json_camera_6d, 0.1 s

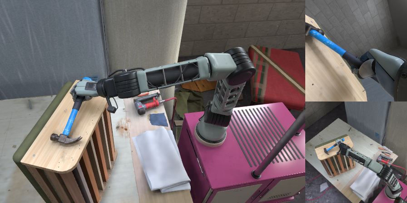R -273 -5 850, -54 41 74, -84 -34 -42, 0, tips 12 38 102, 18 43 104, 3 45 104, -10 47 102, -23 52 92. Camera 1167, 5 -68 -73
{"arm": {"position": [-0.273, -0.005, 0.850], "rotation": [-0.082, 0.847, -0.525, -0.840, -0.343, -0.420], "gripper": 0.000, "thumb": [0.012, 0.038, 0.102], "index": [0.018, 0.043, 0.104], "middle": [0.003, 0.045, 0.104], "ring": [-0.010, 0.047, 0.102], "little": [-0.023, 0.052, 0.092]}}

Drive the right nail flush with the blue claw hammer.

{"arm": {"position": [-0.277, -0.009, 0.845], "rotation": [-0.060, 0.875, -0.480, -0.770, -0.347, -0.535], "gripper": 0.000, "thumb": [0.015, 0.038, 0.102], "index": [0.017, 0.038, 0.102], "middle": [0.004, 0.045, 0.103], "ring": [-0.010, 0.046, 0.102], "little": [-0.023, 0.052, 0.091]}}
